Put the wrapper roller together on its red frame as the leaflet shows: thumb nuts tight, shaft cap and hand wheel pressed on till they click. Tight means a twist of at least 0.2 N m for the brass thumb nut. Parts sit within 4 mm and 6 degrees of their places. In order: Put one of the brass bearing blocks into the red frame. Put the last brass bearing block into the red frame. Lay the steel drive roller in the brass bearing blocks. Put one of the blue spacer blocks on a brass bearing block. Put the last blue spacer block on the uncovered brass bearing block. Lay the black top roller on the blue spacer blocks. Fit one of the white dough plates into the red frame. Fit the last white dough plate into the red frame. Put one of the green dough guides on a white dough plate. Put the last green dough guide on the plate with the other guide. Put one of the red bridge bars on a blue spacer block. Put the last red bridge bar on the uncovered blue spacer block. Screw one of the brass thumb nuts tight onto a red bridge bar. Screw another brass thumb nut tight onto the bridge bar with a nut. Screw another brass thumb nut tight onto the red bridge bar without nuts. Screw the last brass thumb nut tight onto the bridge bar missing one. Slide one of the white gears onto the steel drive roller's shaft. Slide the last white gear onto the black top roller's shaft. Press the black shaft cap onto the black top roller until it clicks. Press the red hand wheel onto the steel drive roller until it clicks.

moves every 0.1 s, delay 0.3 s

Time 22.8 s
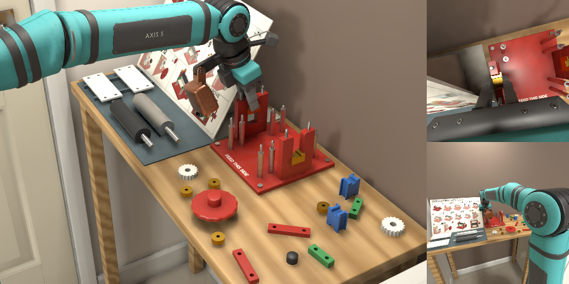C535 R520686554527595516550500414020

R499506499
R500506499
R500506499
R500506499
R499507499
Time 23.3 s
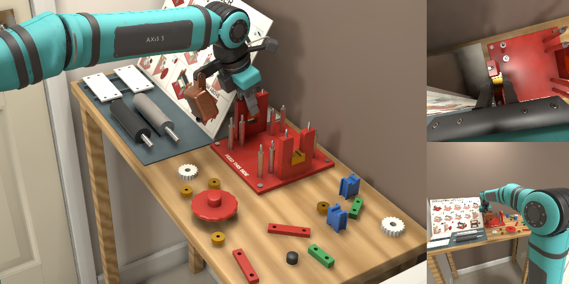C535 R520689553527595516550500414020

R499507499
R499505499
hold
R500500499500500500510
R500499499500500500505
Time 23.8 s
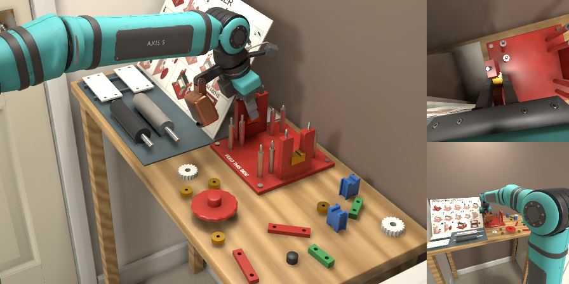C535 R520693553527595516550500414020

hold
R499499500
hold
hold
hold
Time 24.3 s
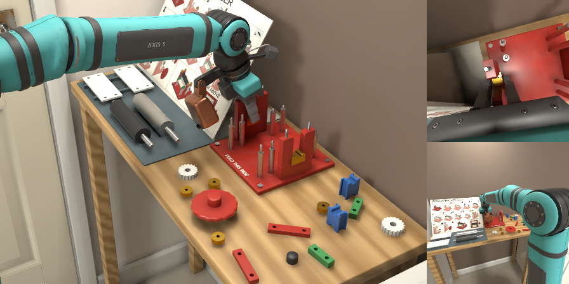C535 R520693553527595516550500414025

R499486499
R499472499
R499453499
R499440499
R500430499
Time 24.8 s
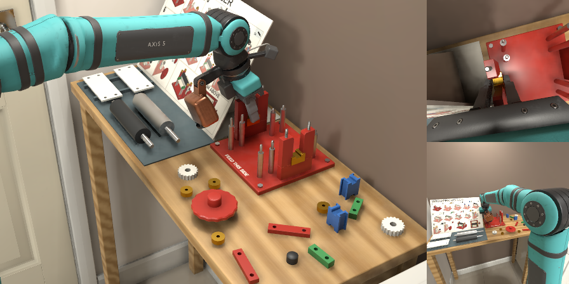C535 R520690554527595516550500414025

R499427500500501500500
R493429501499505501500
R485437503498512503504
R473459505498521506500
R464484507497529508503
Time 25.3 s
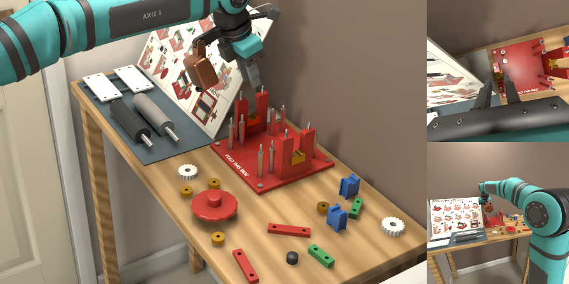C535 R520665554527595515549500413025

R457509509498533509500
R455523510498536510503
R454530510499536510500
R453532511500536511503
R453533511501536511500
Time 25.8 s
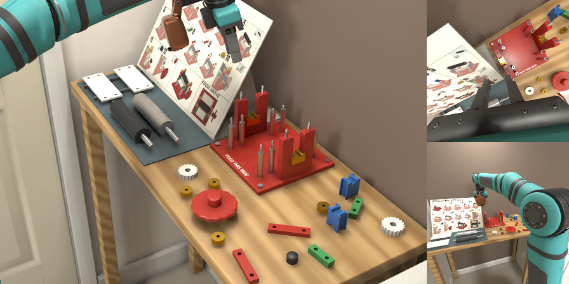C535 R507658556521598503515500401035

R453534512502536511503
R453534512503537511500
R453534513505537511503
R453533513506537510500
R454533513507536509500
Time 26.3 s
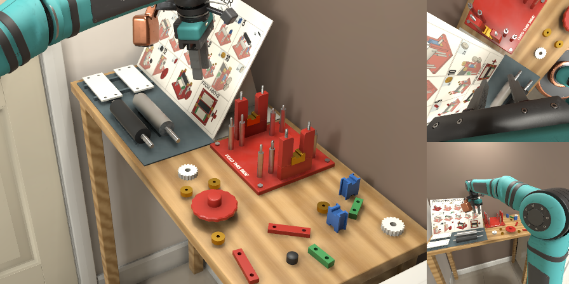C535 R489672561507600497466500406041

R454533514508536508500
R456533514508535508503
R464533512507529506500
R474532508506521505500
R485523504504512502500
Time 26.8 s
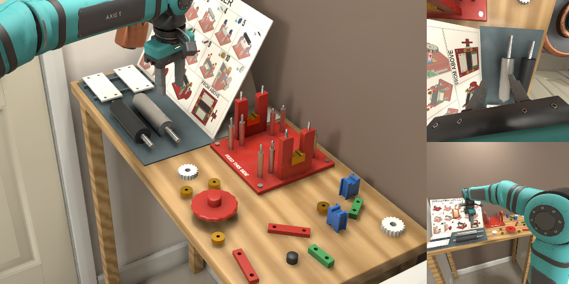C535 R471685567495600506425500434047

hold
R497504500
hold
hold
hold
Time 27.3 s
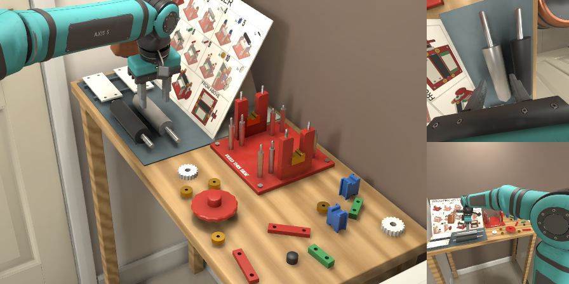C535 R464694569494599512413500450047

R499511499
R499522499
R499529499
R499526499
R499516499
R499508498
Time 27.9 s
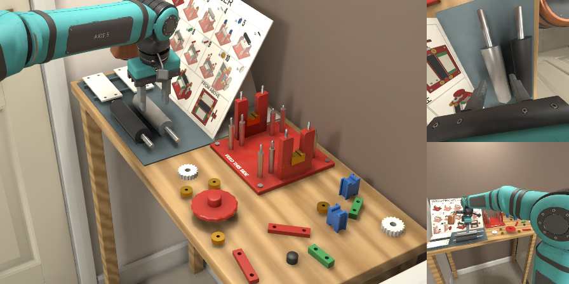C535 R464698569493599512414500450047

hold
hold
hold
R500499499500500500480
hold
